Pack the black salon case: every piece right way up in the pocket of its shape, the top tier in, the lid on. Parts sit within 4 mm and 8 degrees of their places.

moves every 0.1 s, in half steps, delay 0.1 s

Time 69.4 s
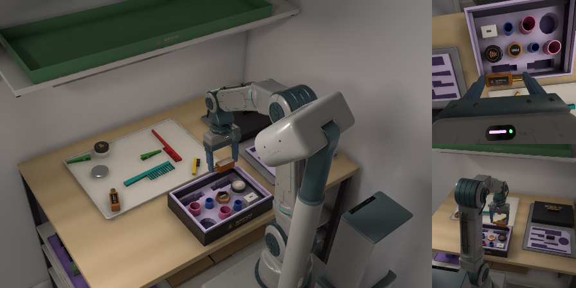C538 R520755545510599487420500440083e555653488

R500554500
R500528500
hold
hold
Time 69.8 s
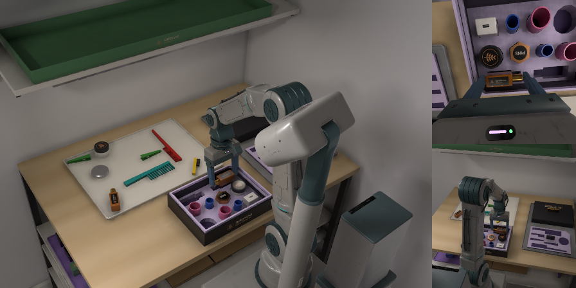C538 R521767544510599487421500438083e552654493

hold
hold
R498500501
R499502503
R499506503
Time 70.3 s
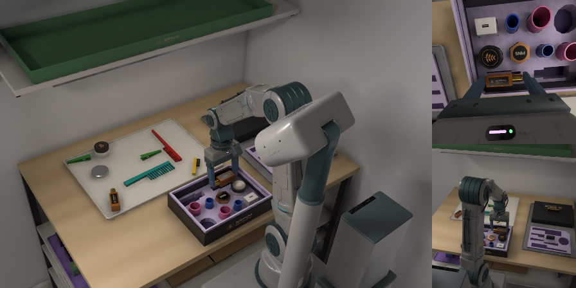C538 R521767544510599487421500438083e552654493

R499510503
R500512500
R500512500
R500512500
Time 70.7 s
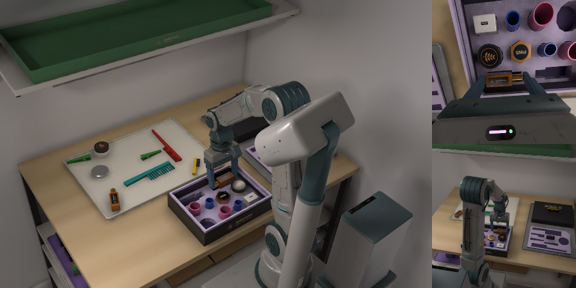C538 R520769544510599487421500438083e552655494

R500512500
hold
hold
hold
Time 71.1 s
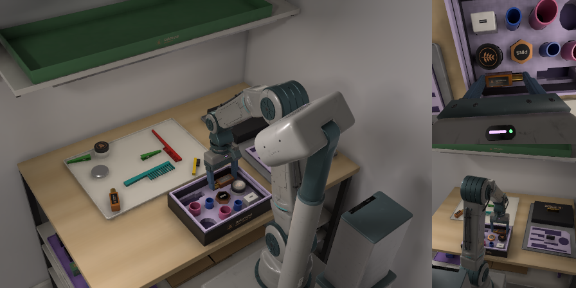C538 R520771544510599487421500438083e551655495

R500500500500500500510
R500500500500500500504
hold
hold
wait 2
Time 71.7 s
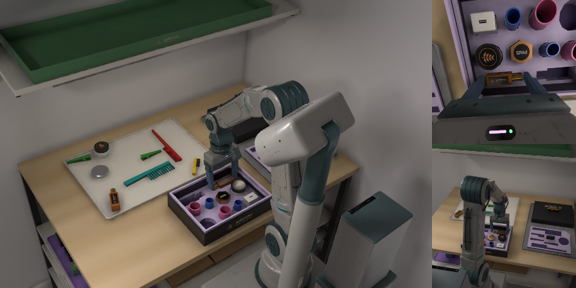C538 R520771544510599487421500438087e551655495

R501494502
R501472502
R497444502
R479416508503498501500
R453412515504498502500
